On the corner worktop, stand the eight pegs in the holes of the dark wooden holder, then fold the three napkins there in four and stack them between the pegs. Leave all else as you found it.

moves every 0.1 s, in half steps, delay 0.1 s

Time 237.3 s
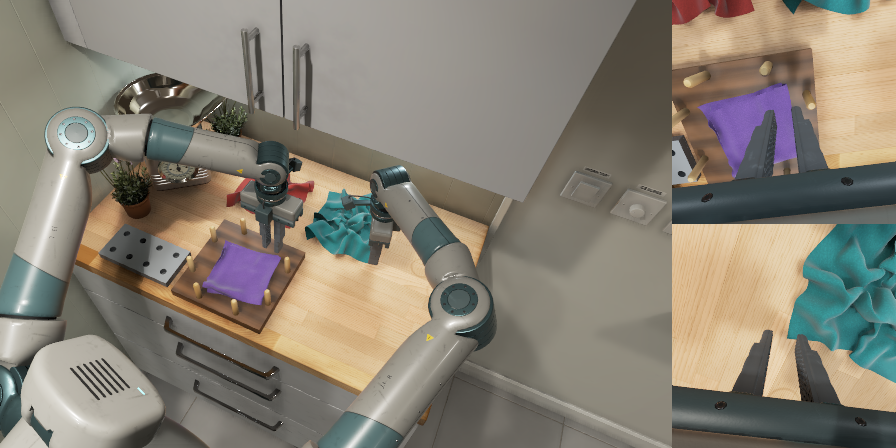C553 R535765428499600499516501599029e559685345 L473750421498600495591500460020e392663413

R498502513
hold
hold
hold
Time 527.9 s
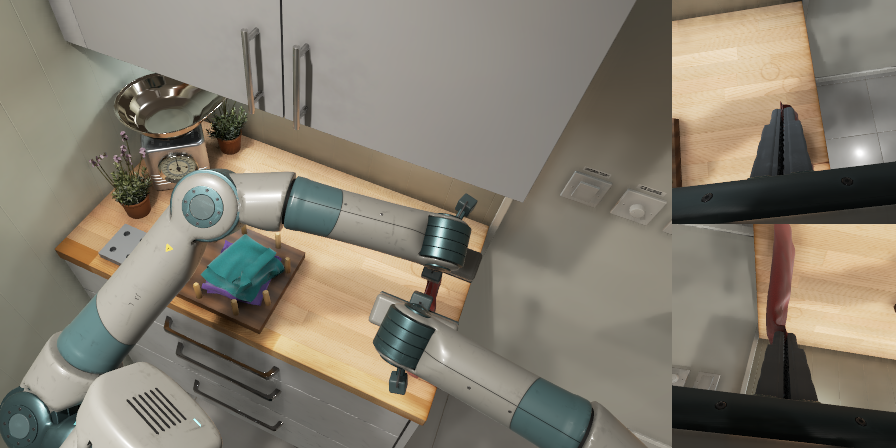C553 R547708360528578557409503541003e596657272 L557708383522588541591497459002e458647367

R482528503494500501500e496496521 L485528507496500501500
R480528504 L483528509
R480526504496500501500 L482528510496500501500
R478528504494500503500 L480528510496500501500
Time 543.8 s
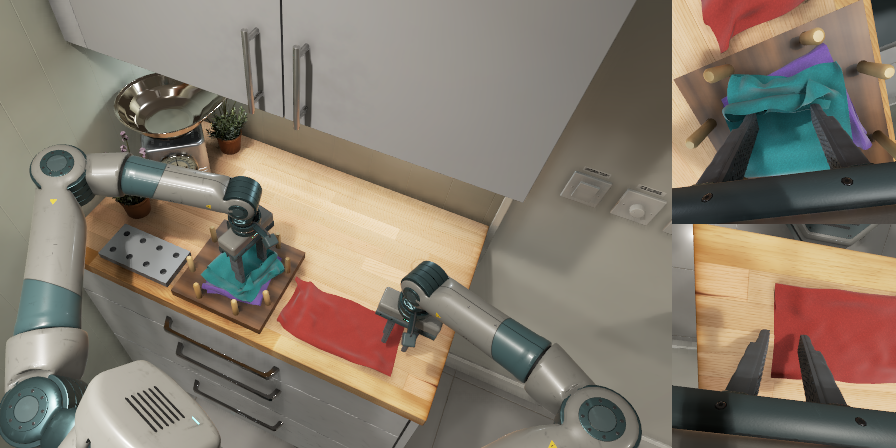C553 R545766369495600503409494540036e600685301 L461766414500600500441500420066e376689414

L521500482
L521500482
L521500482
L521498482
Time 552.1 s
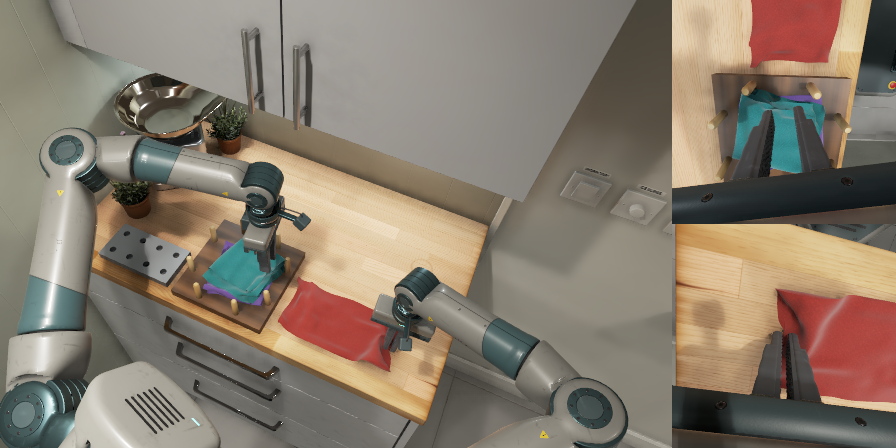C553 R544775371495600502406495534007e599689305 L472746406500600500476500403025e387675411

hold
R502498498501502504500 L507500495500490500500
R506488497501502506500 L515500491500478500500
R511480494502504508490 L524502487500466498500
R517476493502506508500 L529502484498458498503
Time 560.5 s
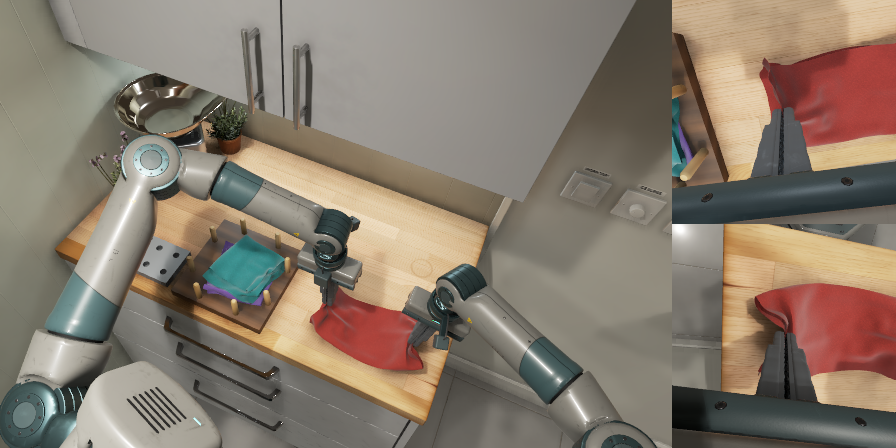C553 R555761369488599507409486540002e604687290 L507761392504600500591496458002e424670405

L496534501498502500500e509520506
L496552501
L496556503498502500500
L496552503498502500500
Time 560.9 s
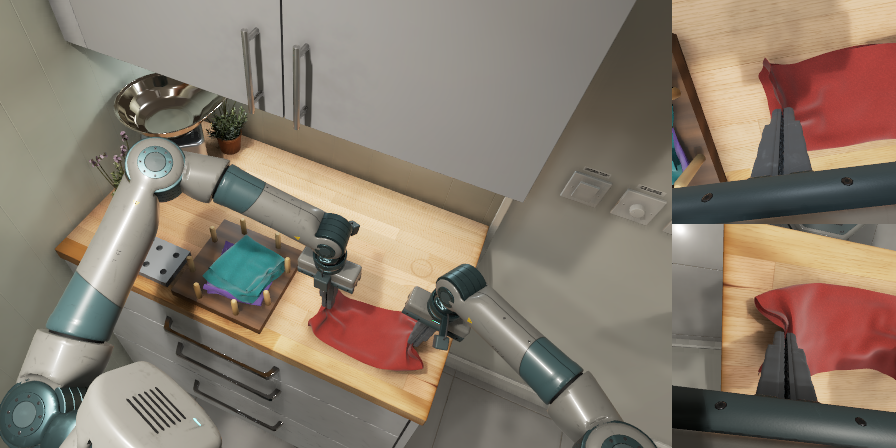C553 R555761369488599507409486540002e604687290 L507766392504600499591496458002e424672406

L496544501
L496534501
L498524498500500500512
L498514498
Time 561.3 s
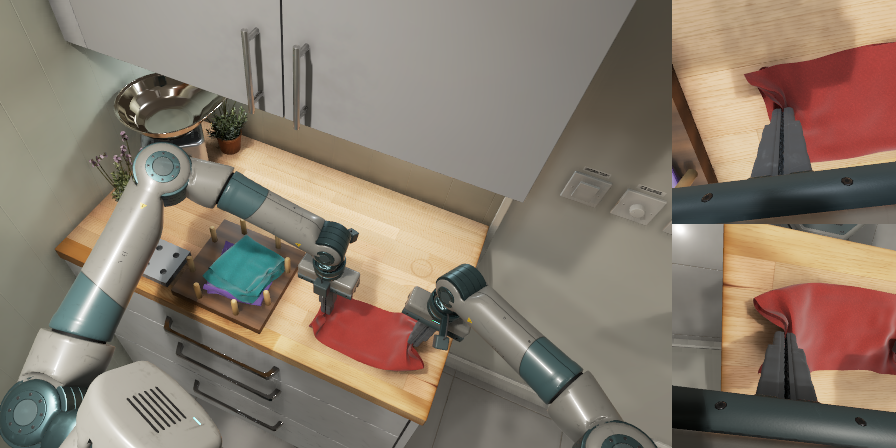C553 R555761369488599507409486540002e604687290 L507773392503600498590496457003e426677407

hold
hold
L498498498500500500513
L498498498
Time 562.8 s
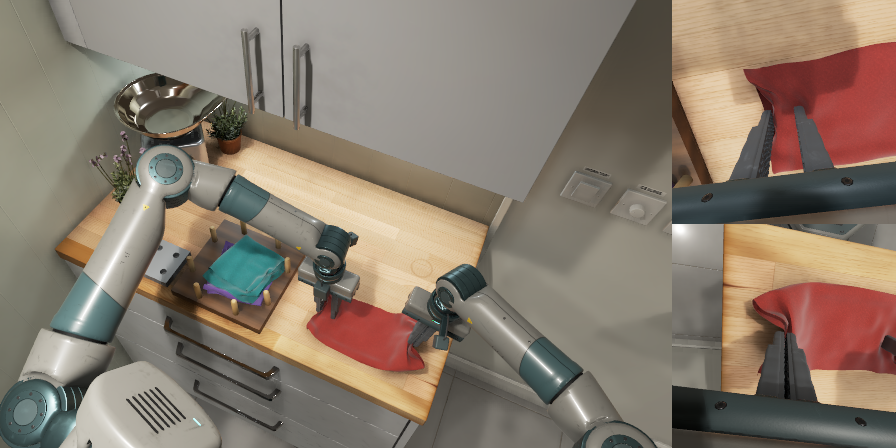C553 R555761369488599507409486540002e604687290 L507776392503600498590497457027e427679408

L502504498
L504504497499500496497
L505504495
L505504495497500496495
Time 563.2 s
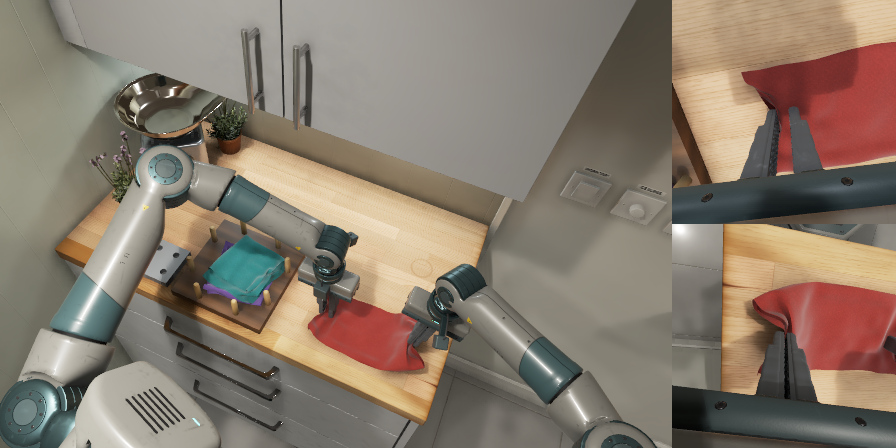C553 R555761369488599507409486540002e604687290 L508776392504600498590496457014e427679408

L505504495497502494500
L505504495497502494495
L506504497497500494500
L506504497497500494500
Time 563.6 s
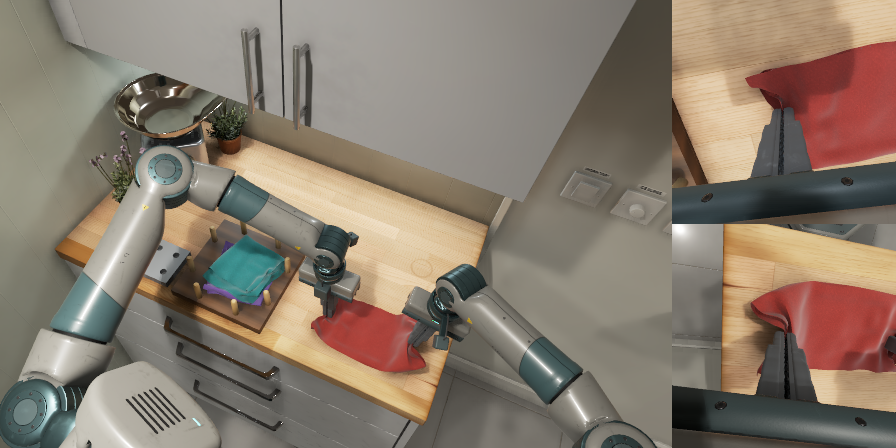C553 R555761369488599507409486540002e604687290 L509776391505600497590494457002e426679408

hold
hold
hold
L498504498
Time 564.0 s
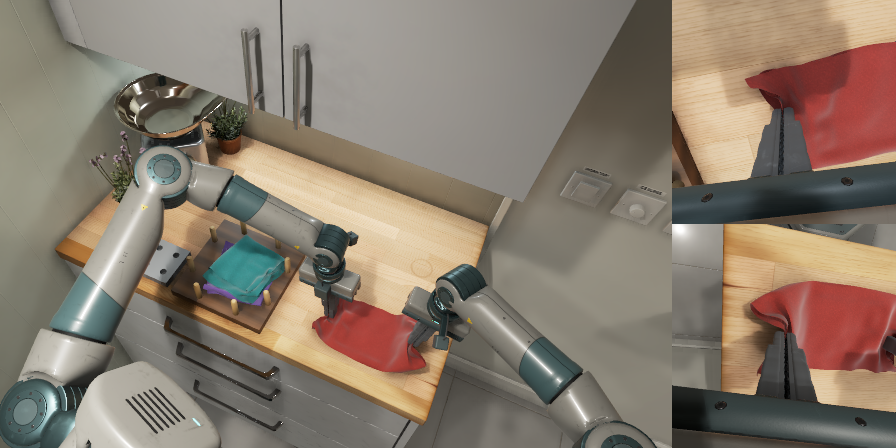C553 R555761369488599507409486540002e604687290 L510776391507600496590492457002e425680409

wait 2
L496490499502500500500
L496478499502498502500
L494462499
L494450499503498504500
R496496499 L492444500503498504500
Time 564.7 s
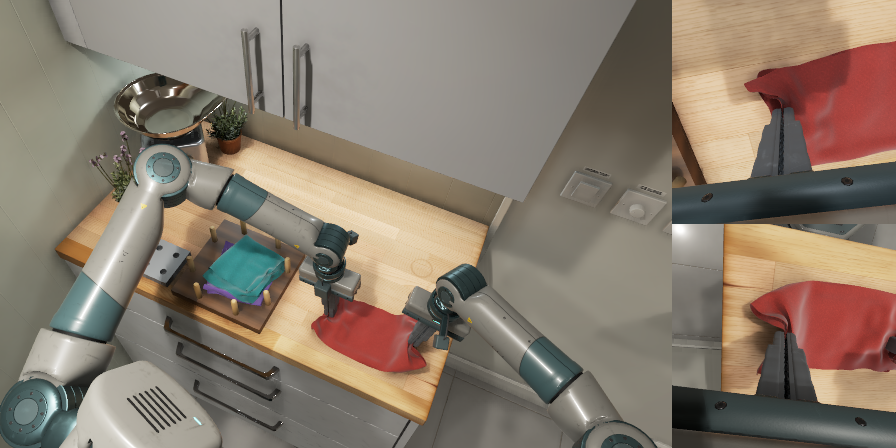C553 R555761369488599507409486540002e604687290 L509773391507600497590493457002e425678408

L492444500505498503500
L494446499505498503500
L494452499
L496464499
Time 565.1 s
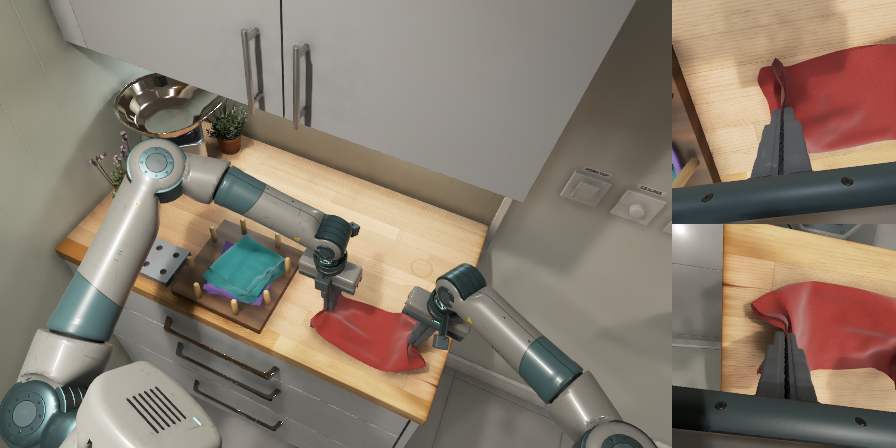C553 R555761369488599507409486540002e604687290 L509765391505600499591495458002e424673406

L496480499500500502500
hold
hold
hold
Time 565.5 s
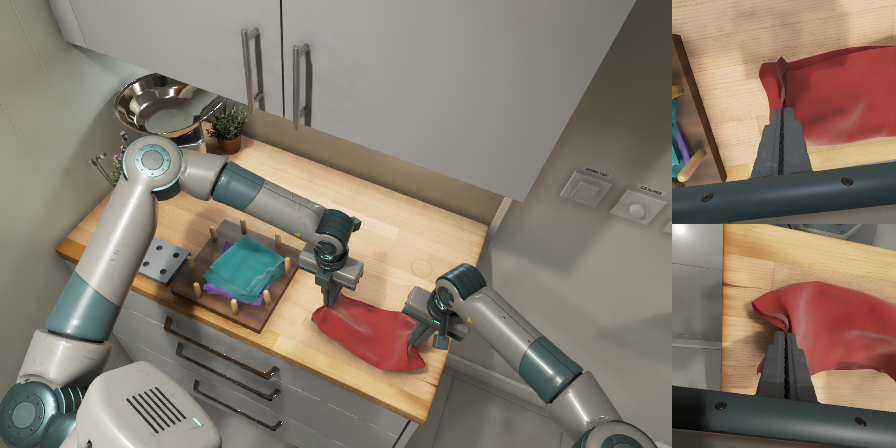C553 R555761369488599507409486540002e604687290 L508761391504600500591496458002e424671405

L500514498
L502532498
L504548497498502500500
L506556499
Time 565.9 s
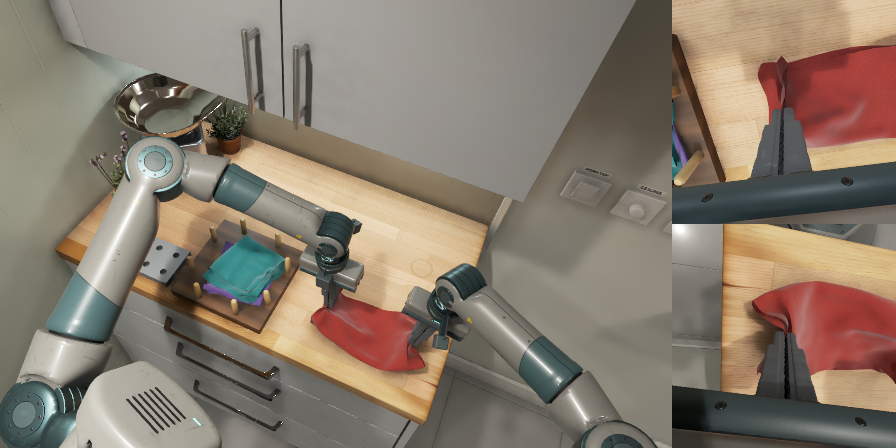C553 R555761369488599507409486540002e604687290 L509764391504600500591496458002e425671405

L506552499498502500500e518532507
L504544497
L502532498
L498522498500502500512
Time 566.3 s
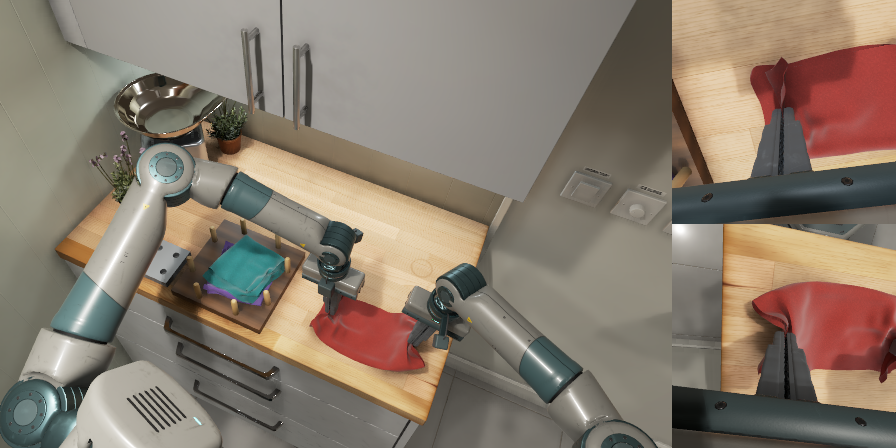C553 R555761369488599507409486540002e604687290 L510772391503600498590496457002e428676406

L496514501
L492506502500500498526
L487502505
L483498505500500500515
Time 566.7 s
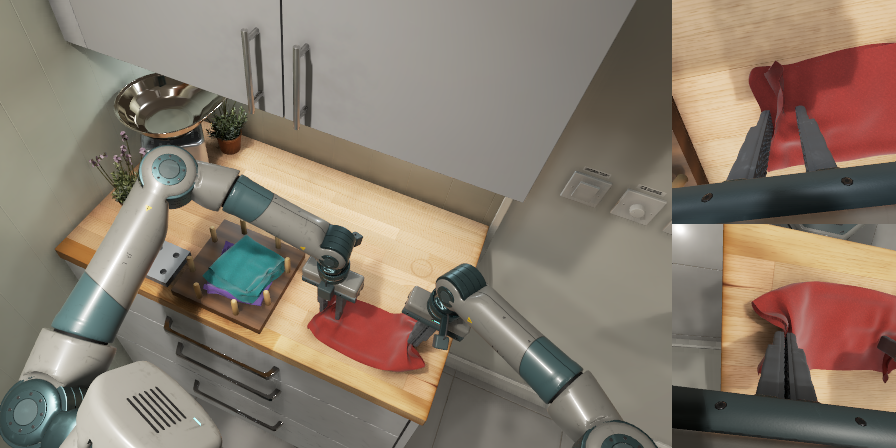C553 R555761369488599507409486540002e604687290 L509774391503600498590496457030e428678407

L481498506500500500500
L482498503
hold
hold
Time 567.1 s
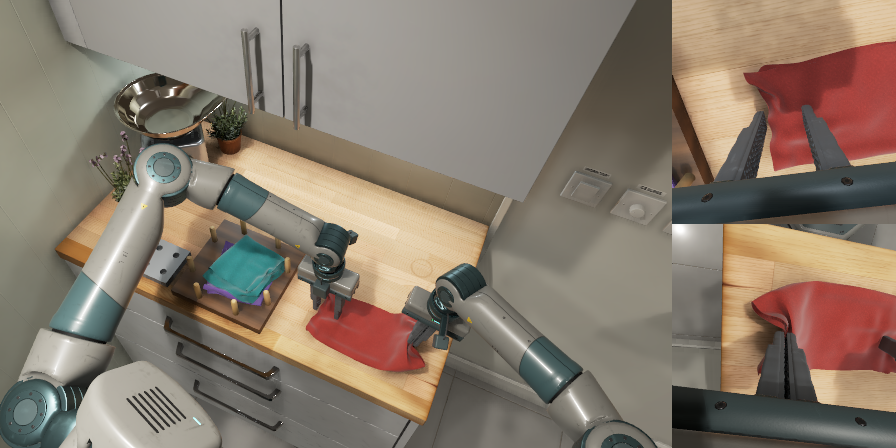C553 R555761369488599507409486540002e604687290 L507774392504600498590496457045e426678408

L496502501
L496506501
L496508501
L498508498
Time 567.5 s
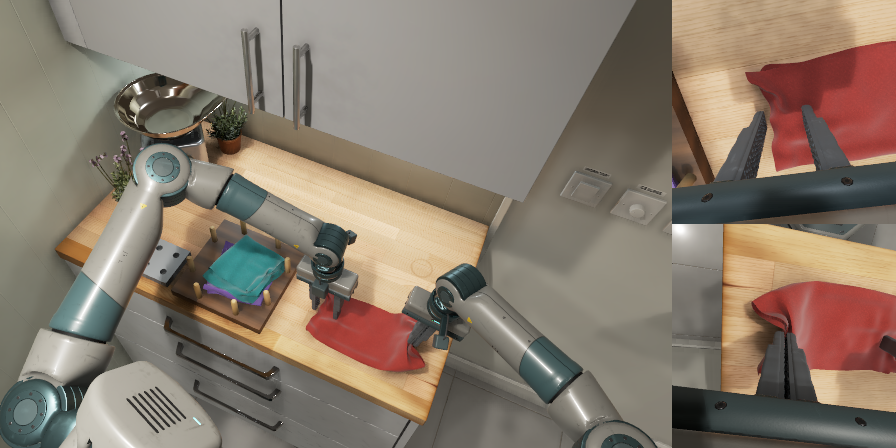C553 R555761369488599507409486540002e604687290 L507775392504600498590496457045e425678408

L498506498
L498506498
hold
hold
L500504498500500500496
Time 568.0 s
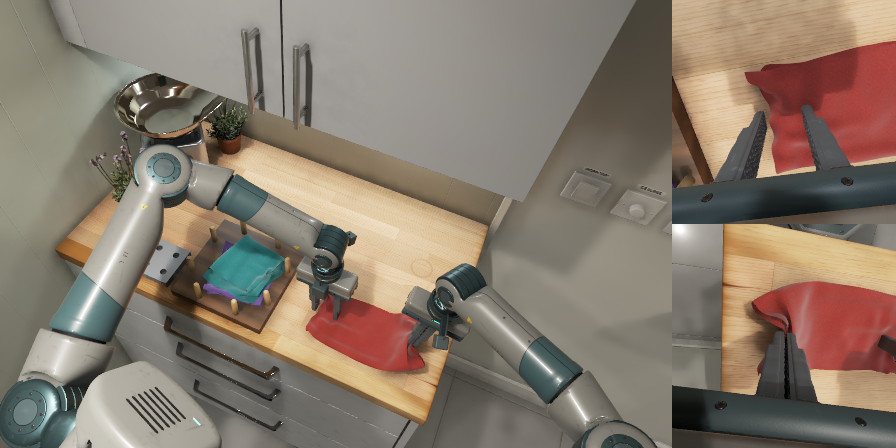C553 R555761369488599507409486540002e604687290 L507776392503600498590496457045e426679408

L502504498500500498492
L503504495
L505504495499500496494
L507504495
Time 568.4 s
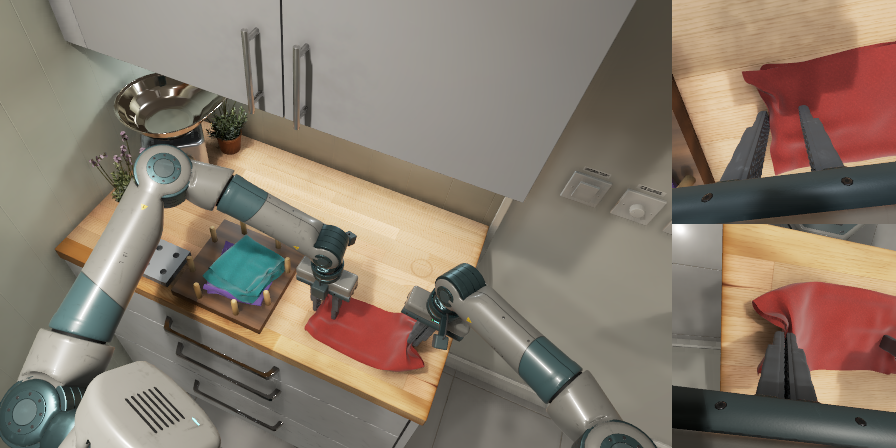C553 R555761369488599507409486540002e604687290 L507776392504600499590496457032e426679408

L507504495498500498496
L509504494497500496500
L507504495497500496495
L507504495
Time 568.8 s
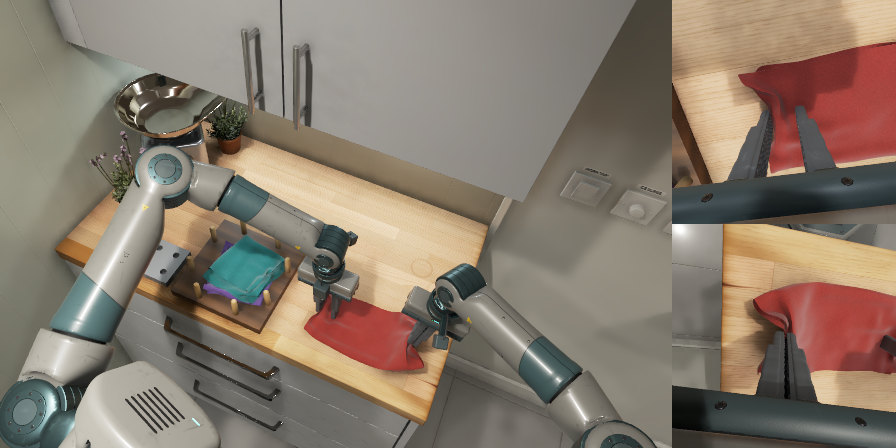C553 R555761369488599507409486540002e604687290 L508776392504600498590496457024e426679408

L505504495499500496500
hold
hold
L505504495
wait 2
L507504495499502496496
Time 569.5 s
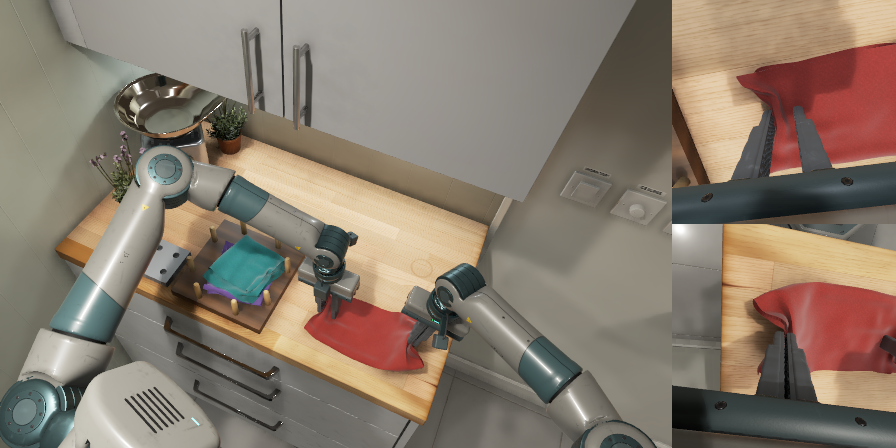C553 R555761369488599507409486540002e604687290 L508776392504600498590495457025e426679408

L507504495497502494490
L509504492
L505504495497500496497
L507504495499500496500
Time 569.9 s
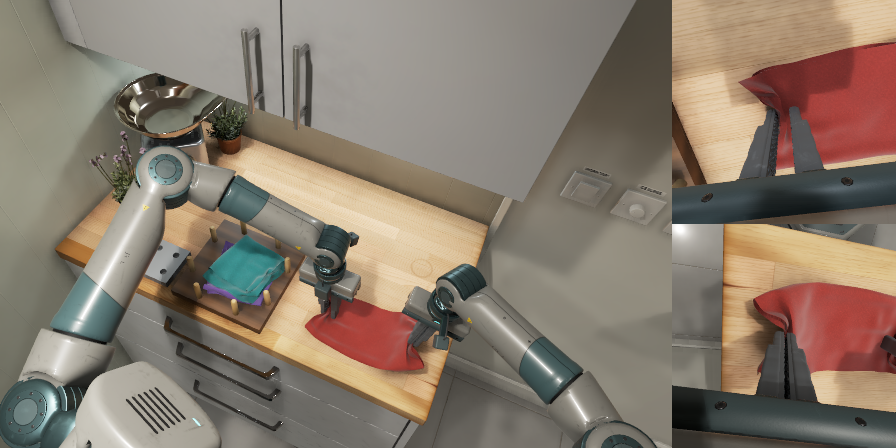C553 R555761369488599507409486540002e604687290 L509776391506600497590494457012e426680408

L507502495499500496497
hold
L505502495499500496495
L505502495499500496495
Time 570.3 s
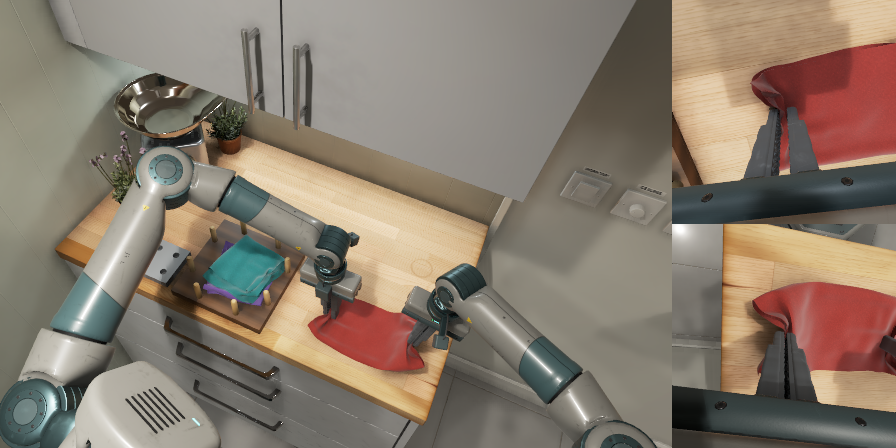C553 R555761369488599507409486540002e604687290 L510776391507600497590492457004e426680408

L503502495
L501502496
hold
hold
hold
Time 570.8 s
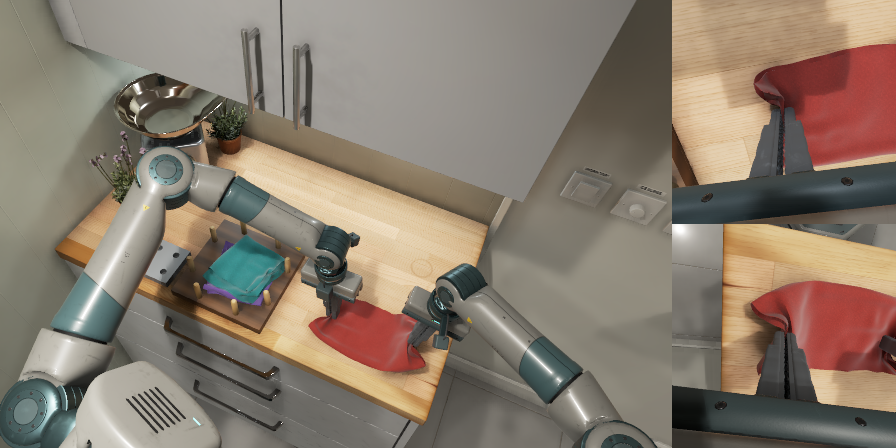C553 R555761369488599507409486540002e604687290 L511776391508600497590491457004e426680408

L497490496500500502500
L495476497
L495460497503498504500
L494450499
L494444499505498503500
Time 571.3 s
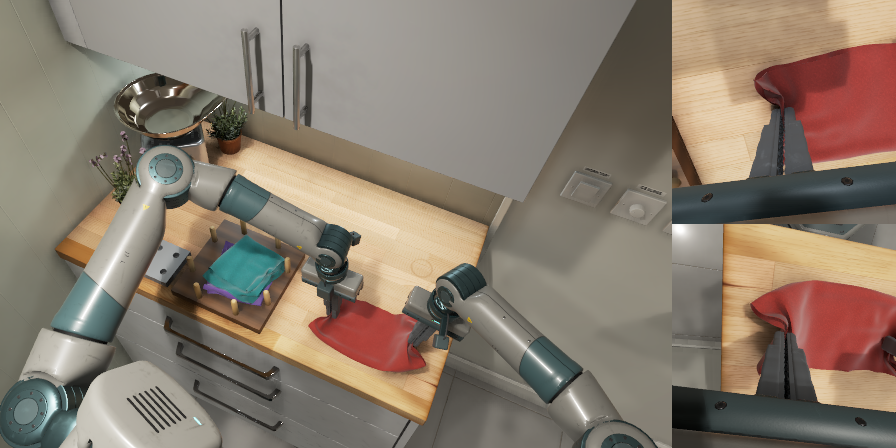C553 R555761369488599507409486540002e604687290 L511773391507600497590492457004e426679408

L493444497503498504500
L494446499503498506500
L494452499
L494466499503500504500
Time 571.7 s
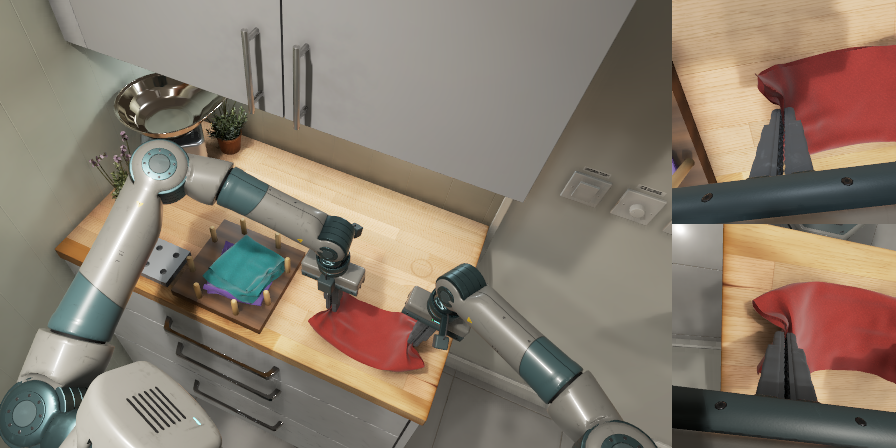C553 R555761369488599507409486540002e604687290 L510765390505600499591495458004e426673406

hold
hold
hold
hold
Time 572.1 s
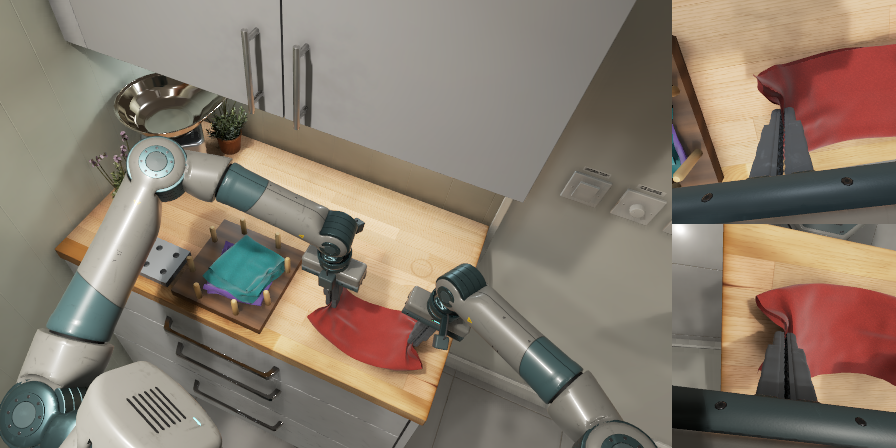C553 R555761369488599507409486540002e604687290 L510761391504600500591497458004e426671405

hold
R488480502 L492480500
R479462506e491478514 L484464503
R469442510502500500500e485468519 L476444505502498500500
R462434514e482460522 L471434506
R458428516502500502500 L467428507
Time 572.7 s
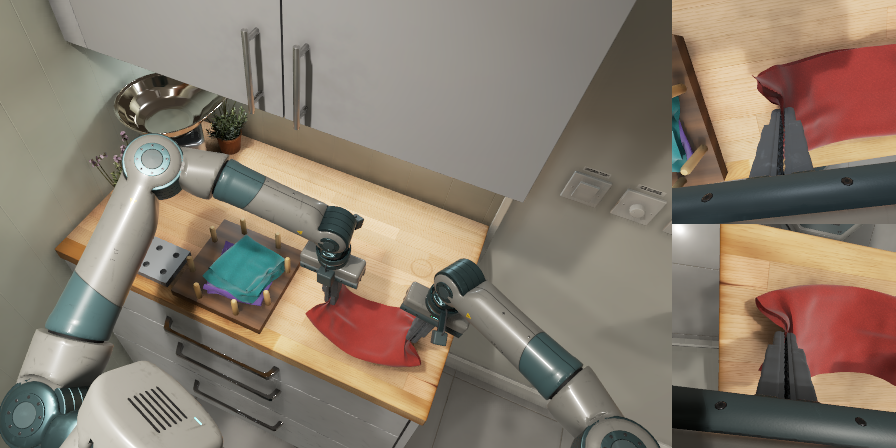C553 R553757370488599507409486540002e603684291 L508757391504600500591497458004e424668404

R454428517 L463428509502498500500e458462492
R449432520502500502500 L458432512e454464493
R443438521 L452436516
R436444525502500502500 L445444519500498500500
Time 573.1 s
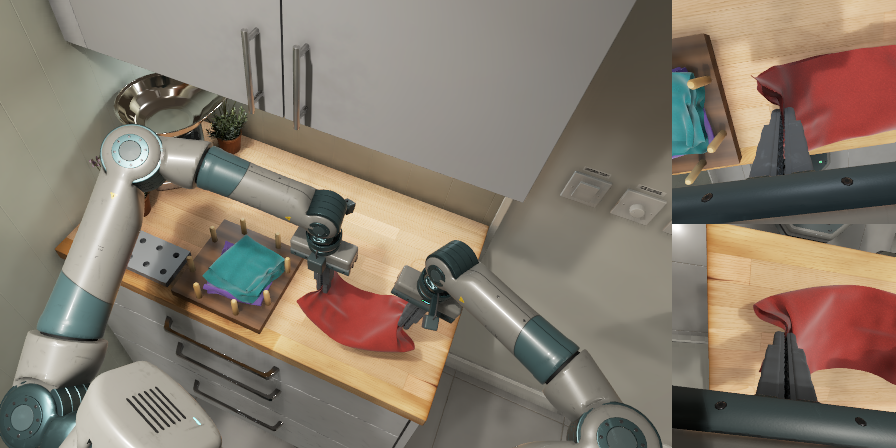C553 R546746373487599508410485540002e600678295 L503746393504600501591497459004e417662403

R430448530502500502500 L437448523
R425456533502500502500 L430456526
R421462534e458466557 L424462527502500500500
R417470535502500502500e454466558 L421468532
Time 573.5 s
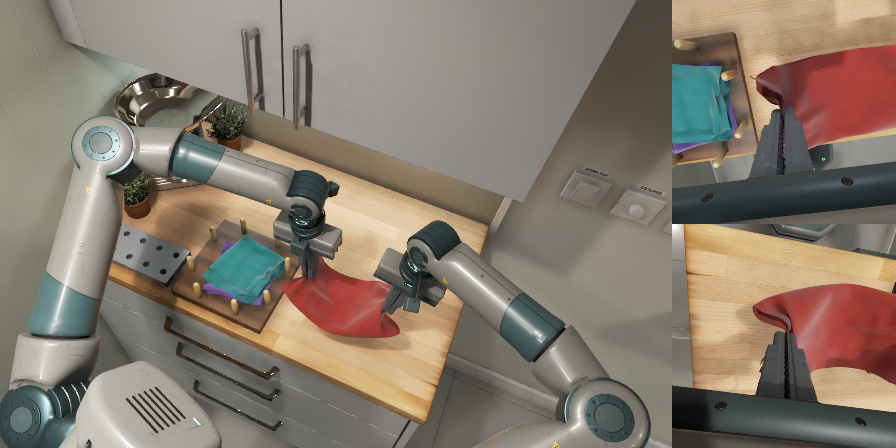C553 R536738377487599509410484540002e595672302 L494738396504600502592496460004e407658403

R417474535502500502500 L419474532
R415478535 L419478532502500500500
R415482535504500501500 L419480532
R417486535 L421484532e422504499
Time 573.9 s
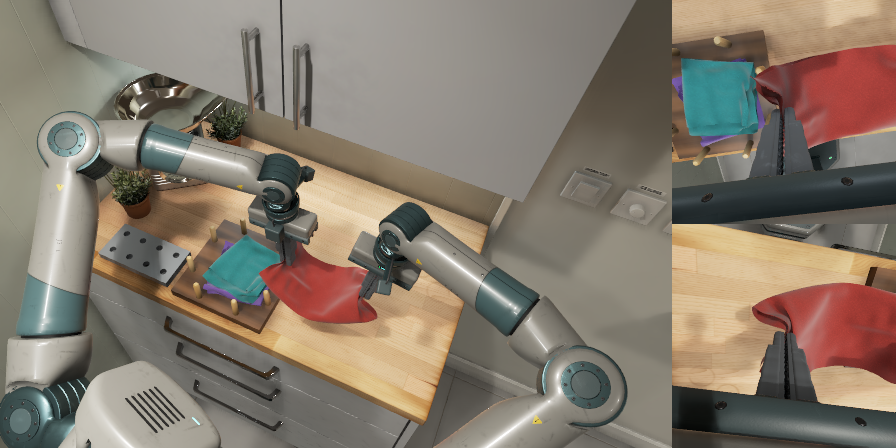C553 R524733383486599510410484539002e588667311 L482733401505600503591496460004e394658403

R417488535 L421486532
R419490534502500502500 L421490532
R421494534e446488557 L423490532
R421496534501500504500e446490556 L423492532500500502500
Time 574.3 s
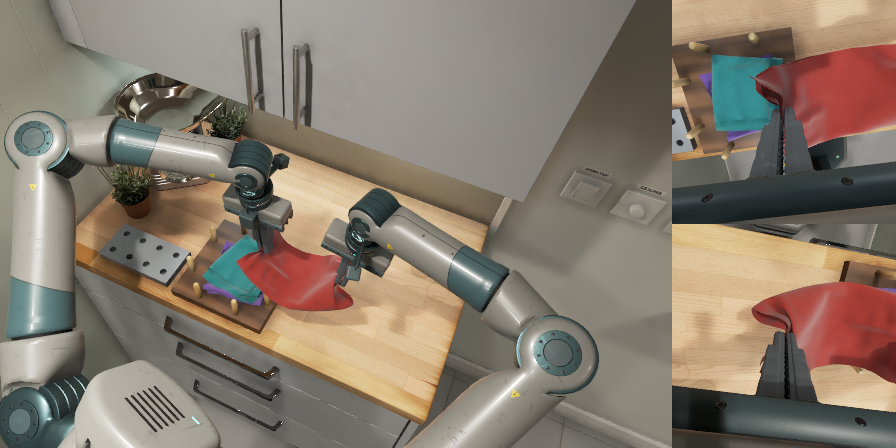C553 R511732389486598511410483539002e580664321 L470731407505600503591496460004e381658403

R421496534 L425494531
R421498534 L422496530
R423498532502500502500 L425496531
R423500533502500502500 L425498531503500504500
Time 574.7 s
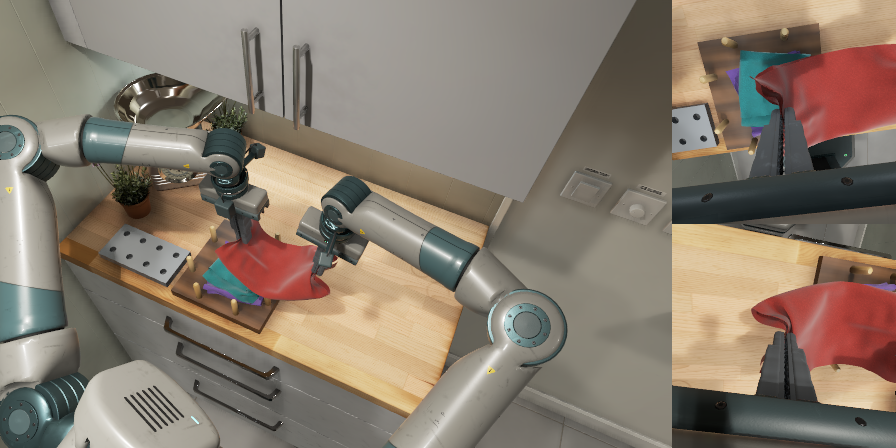C553 R498731394485598511410482539002e571662329 L458730412505600503591497460004e370661402

R423500532503500504500e440498548 L425498531
R423502533 L424498529e444516486
R425504531503500504500 L428496528
R432504528 L438496524500500502500
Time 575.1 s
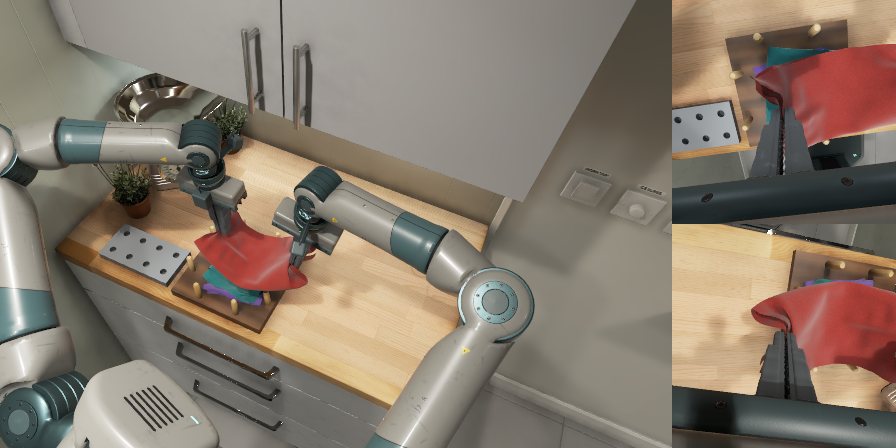C553 R486732400484598512410481539002e562661337 L446730418504600504591498460004e359664400

R443508523503500504500 L449496520
R455510519503500506500 L460496516
R462514516504500507500 L470496512501500504500
R468520512504500507500 L477494509
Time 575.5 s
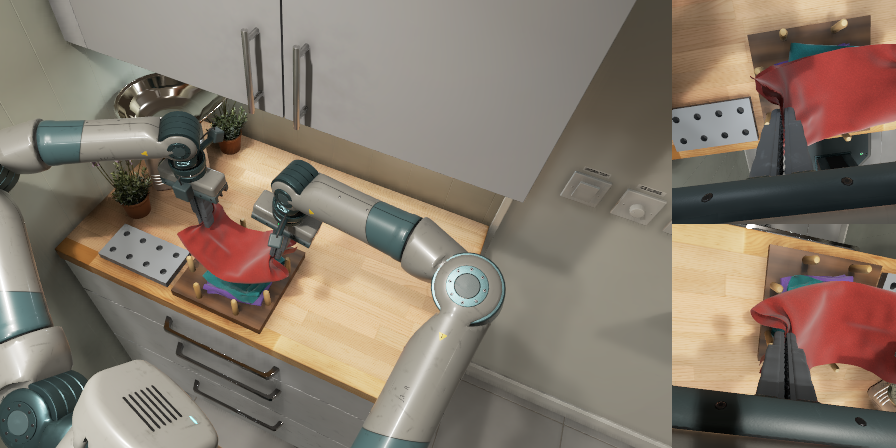C553 R476733405483598512410479539002e554662343 L436730422504600504591498460004e352667398

R470524512504500507500 L485494505501498504500
R472528512504500509500 L489494504
R474530511502500510500 L491494504
R475530509502500510500 L491494504498500502500
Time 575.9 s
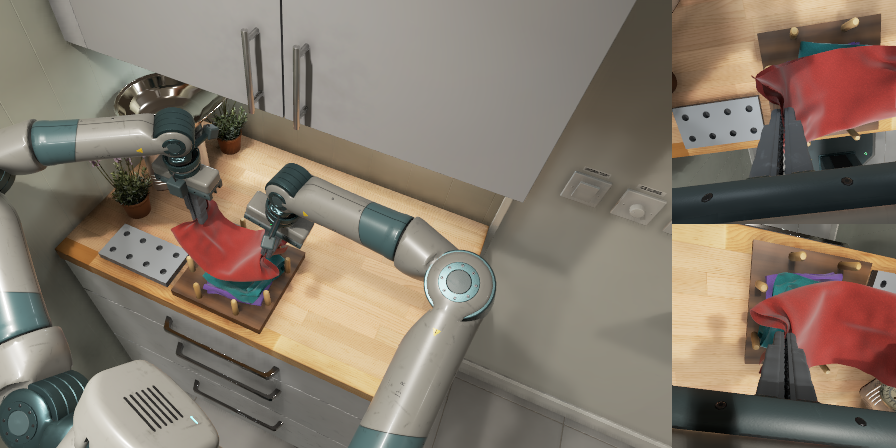C553 R471737407479597514411475539002e552665346 L433729423502600504592500460004e350667398

R475530509502500510500 L492494502
R477528509504500509500 L492494502499500504500
R479526506504500507500e496520513 L492494502
R486516503
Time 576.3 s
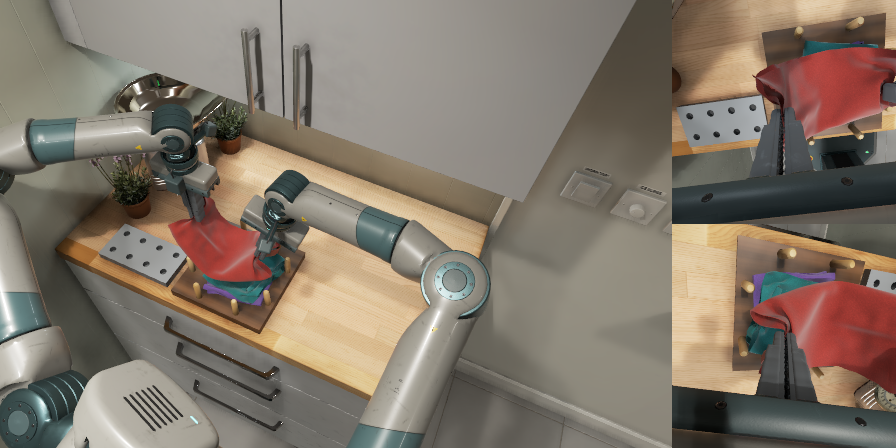C553 R467742409474595515413470538002e552670348 L432729424501600503592501460004e350667398

R492510500 L498496498
hold
R500500498
hold
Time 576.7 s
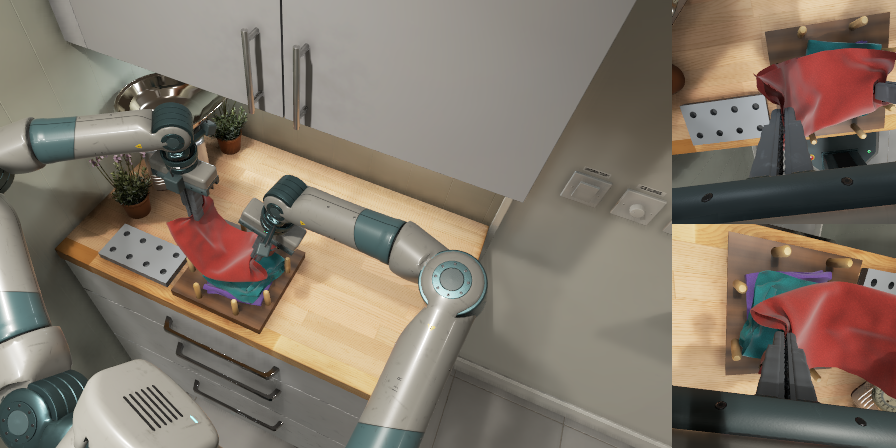C553 R465744410472595516413468538002e552671349 L431729425500600503592502460004e350667398

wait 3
R503496495 L503496495
hold
hold
R503498495
L501498496
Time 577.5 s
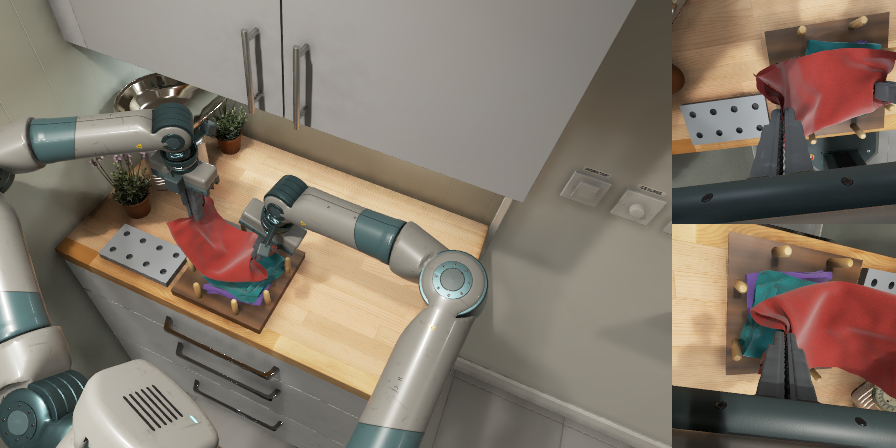C553 R465744410472595516413468538002e552670349 L431728425500600503592502460004e350667398

hold
R502498498
R500504498
R500514500 L502500498
R498524500 L500504498
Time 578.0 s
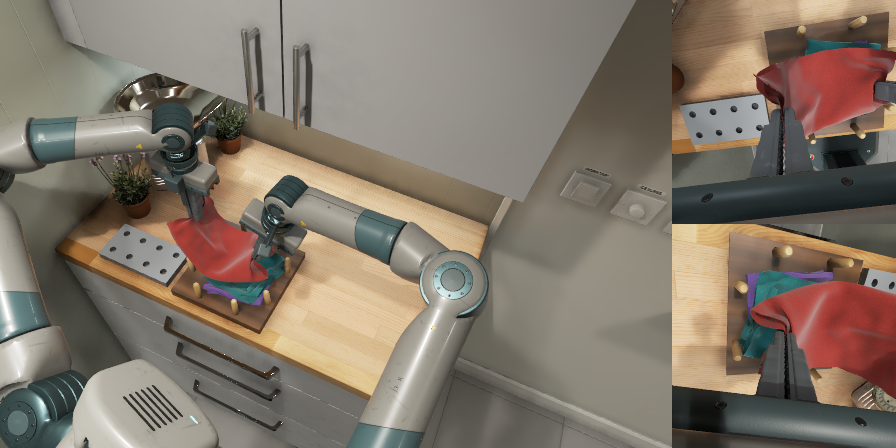C553 R465744410472595516413468538002e552671349 L431728424500600503592502460004e350667398

R498530500 L500506498500500502500
R496532501 L500506498
R496532501500500502500 L500504498
R498532500 L500504498500500502500
